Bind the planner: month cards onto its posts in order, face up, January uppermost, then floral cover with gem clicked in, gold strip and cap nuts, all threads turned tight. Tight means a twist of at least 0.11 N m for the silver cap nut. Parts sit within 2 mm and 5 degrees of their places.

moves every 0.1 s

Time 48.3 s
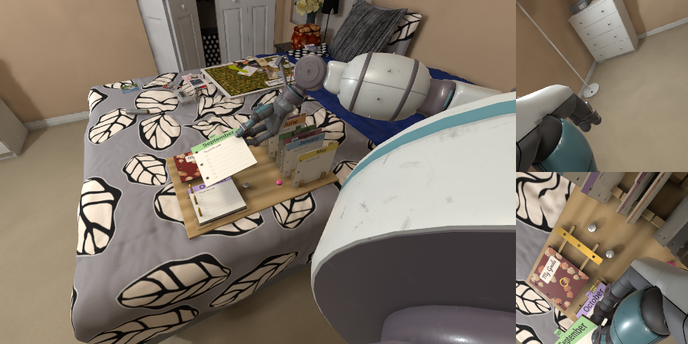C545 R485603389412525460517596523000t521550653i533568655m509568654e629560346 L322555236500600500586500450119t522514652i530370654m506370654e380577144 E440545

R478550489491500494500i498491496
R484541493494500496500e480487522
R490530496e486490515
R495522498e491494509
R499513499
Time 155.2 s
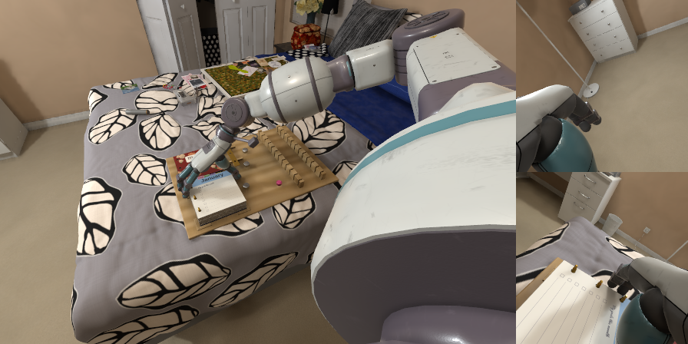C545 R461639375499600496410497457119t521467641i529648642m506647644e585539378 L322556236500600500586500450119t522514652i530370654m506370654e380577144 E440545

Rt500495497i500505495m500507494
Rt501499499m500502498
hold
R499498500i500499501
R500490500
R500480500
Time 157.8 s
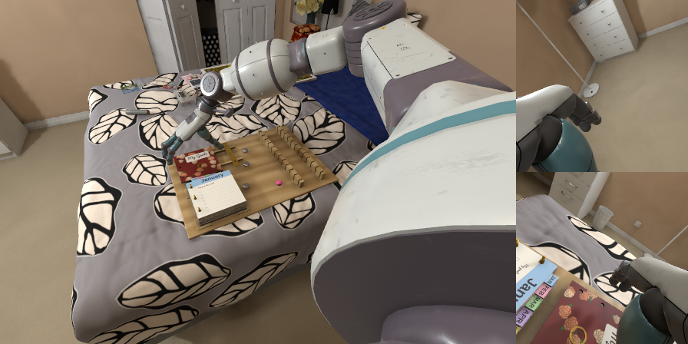C545 R443637408499600500409498458119t521464639i529650640m506651640e560537385 L322556236500600500586500450119t522514652i530370654m506370654e380577144 E440545

R499524500
R500517500
R501513500t500501501i500498502m500498502
R500508500500499501500t500505502i500494504m500495504
Rt500508505i500491507m500491507
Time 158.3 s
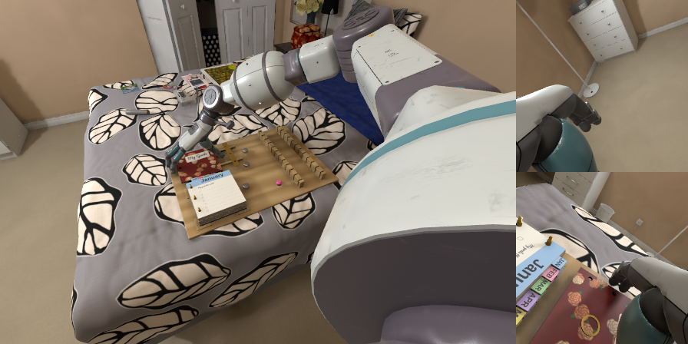C545 R443646408498600500410498457119t521466640i529648642m506649642e557540385 L322556236500600500586500450119t522514652i530370654m506370654e380577144 E440545

Rt500511506i500490507m500490507
Rt500508505i500489508m500489508
Rt500499500i500499500m500499499
Rt500496497i500497500m500499498
Rm500501497
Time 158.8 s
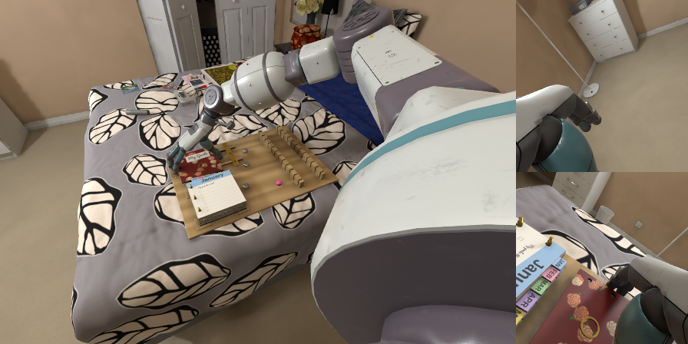C545 R442646408497600500410497457119t521470643i530641647m506643647e557540386 L322556236500600500586500450119t522514652i530370654m506370654e380577144 E440545

R500500500t500505501i500491504m500494503
R500499500t500508503m500493504
R500499500i500492504m500493504
Rt500506502i500491503
R500500500t500505502i500489504m500495502
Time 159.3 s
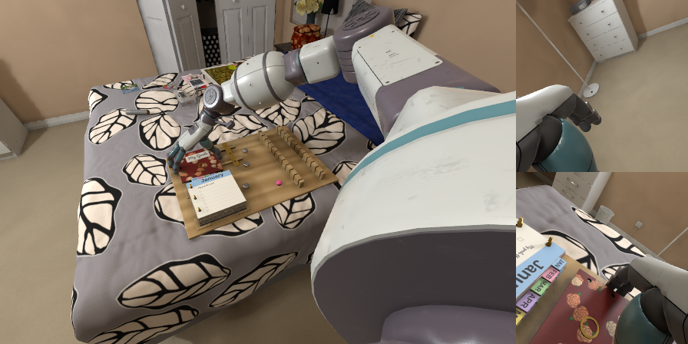C545 R442645408497600499410497457119t522474644i530640648m506641649e557540385 L322556236500600500586500450119t522514652i530370654m506370654e380577144 E440545

Rt499505502i499488504m500494501
R500499500i499489504
R500493500
R501485500
R502476498i500488505
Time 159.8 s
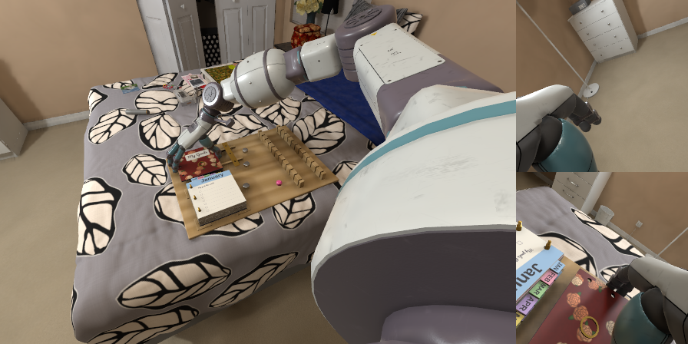C545 R442644408497600500410497457119t522475645i530640648m506640649e558539385 L322556236500600500586500450119t522514652i530370654m506370654e380577144 E440545

R504469494
R508462484
R515461473
R524473458
R530489447499500501500
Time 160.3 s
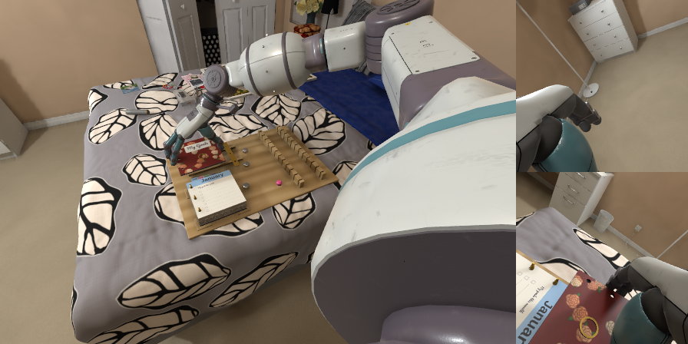C545 R449626397497600500410498457119t522474645i530640648m506640649e573535382 L322556236500600500586500450119t522514652i530370654m506370654e380577144 E440545

R532499441
R531502443499500501500
R525505452499500501500
R520511463t497504501m501495501
R513514476
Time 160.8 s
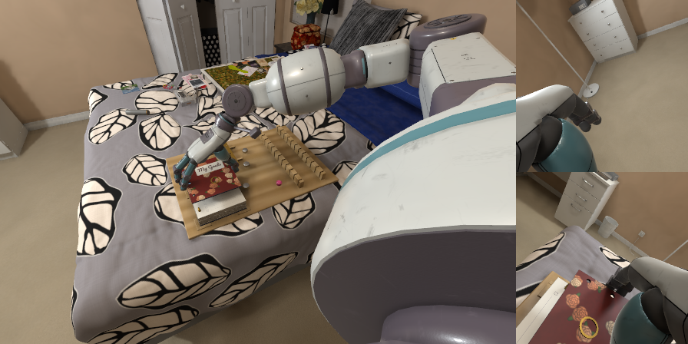C545 R462628372496600500410496457119t522474645i530640648m506640649e593540375 L322556236500600500586500450119t522514652i530370654m506370654e380577144 E440545

R507515486
R503510494
R501504498
hold
hold
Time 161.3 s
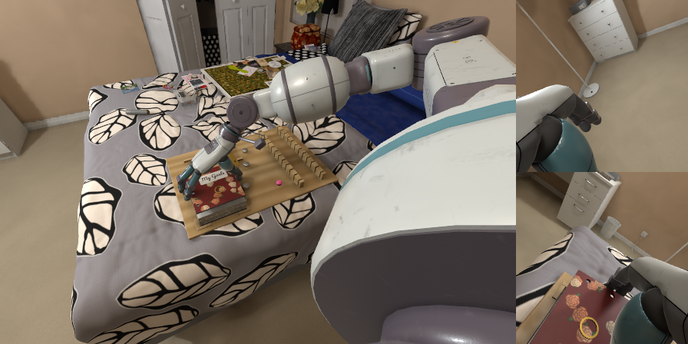C545 R465632368496600499410496457119t521475645i530640648m506640649e594541374 L322556236500600500586500450119t522514652i530370654m506370654e380577144 E440545

R500502502498501499500
R500505503497503498500
R500507503t500504501i499487504
R500506501499501499500
R500506500
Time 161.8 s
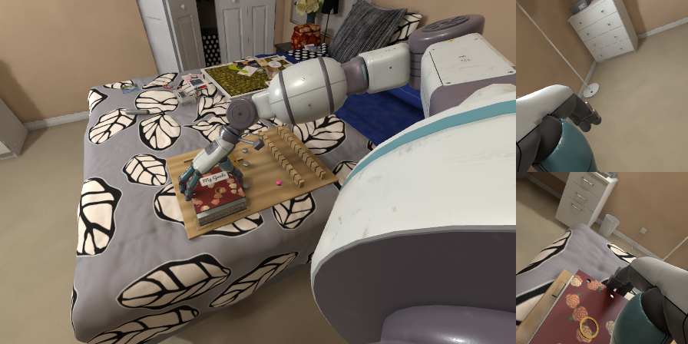C545 R465635368498600496409496460119t522474645i530640648m506640649e593541375 L322556236500600500586500450119t522514652i530370654m506370654e380577144 E440545

R500505499
R501506499
R501508500
R500509500
R500508500
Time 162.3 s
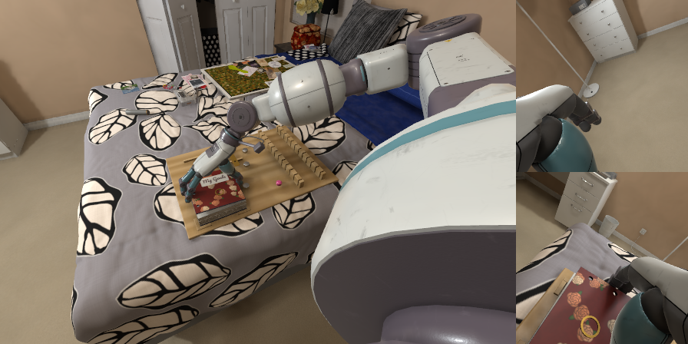C545 R464637368497600496409495460119t522475645i530641647m507638649e592541375 L322556236500600500586500450119t522514652i530370654m506370654e380577144 E440545

hold
hold
hold
R500499500
R500494500t498503501i500485506m500498501
R500490500
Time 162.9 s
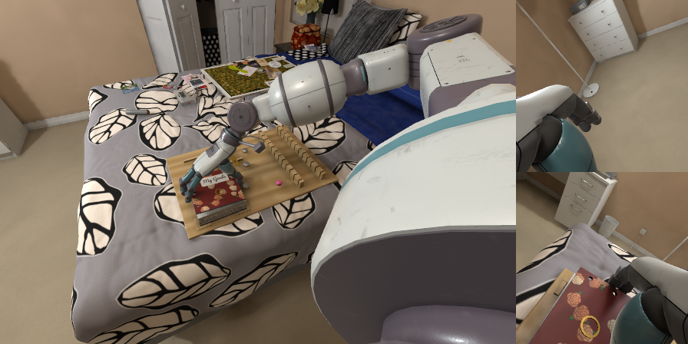C545 R465636368497600496409495460119t521475645i530641647m507638649e592541375 L322556236500600500586500450119t522514652i530370654m506370654e380577144 E440545

R500488500
R500492500
hold
Rt501504501i499485505m499499500
hold
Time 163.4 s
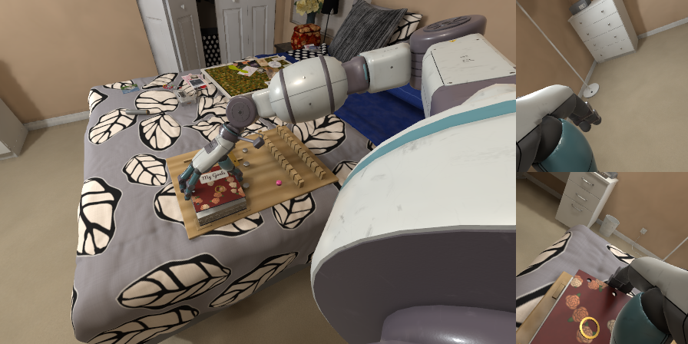C545 R465633368498600496409497460119t521474645i530641648m507638649e593541375 L322556236500600500586500450119t522514652i530370654m506370654e380577144 E440545

R500500500500500499500
R500501499498500496500
R499502499496499492500
R499504499496499493500
R499506500
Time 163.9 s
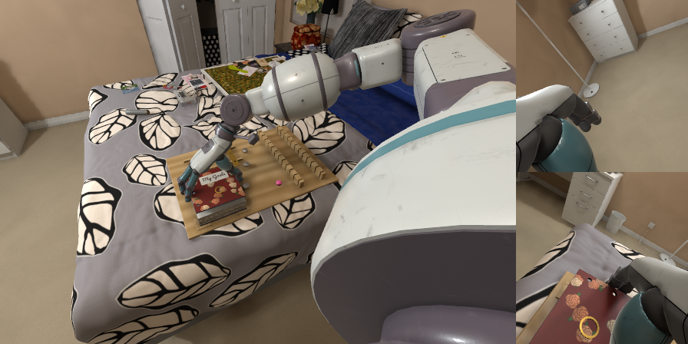C545 R465634368506600492409502459119t522474645i530641648m506638649e588539377 L322556236500600500586500450119t522514652i530370654m506370654e380577144 E440545

R501506500
R501505500
R501506500
R500507500500500500500
R500508500
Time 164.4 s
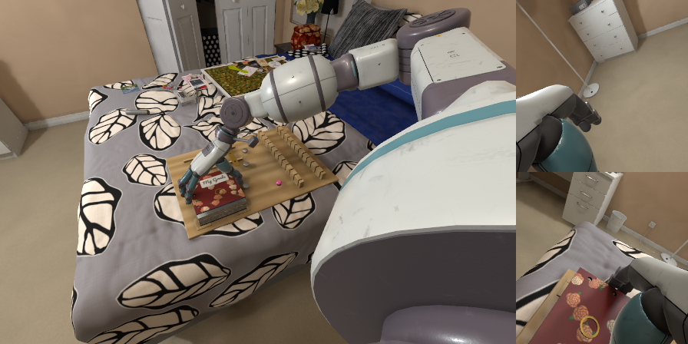C545 R465637368505600492409501459119t522474645i530641648m506640648e587539378 L322556236500600500586500450119t522514652i530370654m506370654e380577144 E440545

R501507500
hold
Rt498503501m501497501
hold
hold
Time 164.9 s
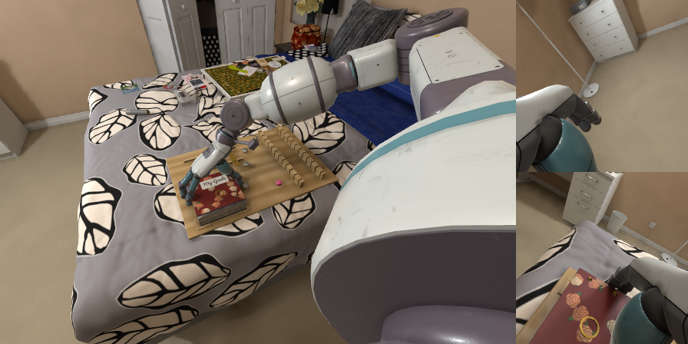C545 R465638368505600492409501459119t521474645i530641648m506641648e587539378 L322556236500600500586500450119t522514652i530370654m506370654e380577144 E440545

R501501501500499499500
R502501501
R502501501500499499500
R501501501
hold
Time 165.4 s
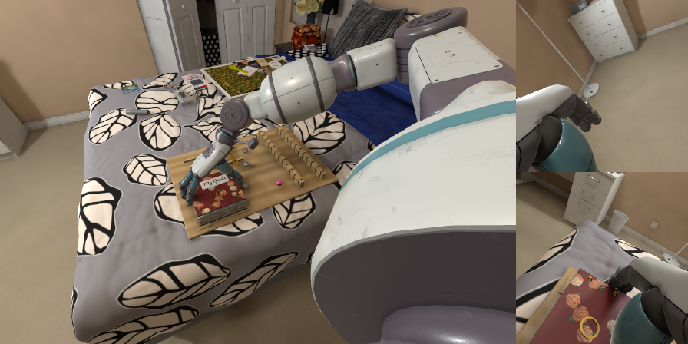C545 R465638368506599492409502458119t521474645i530641648m507641648e586539378 L322556236500600500586500450119t522514652i530370654m506370654e380577144 E440545

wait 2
Rt497502501i500493503m500498501
Rt499500500i500500501m500500501
Rt500499500i500501500m500501500
Rt501499500i500500499m500501499
R500501500t503498498m500501498
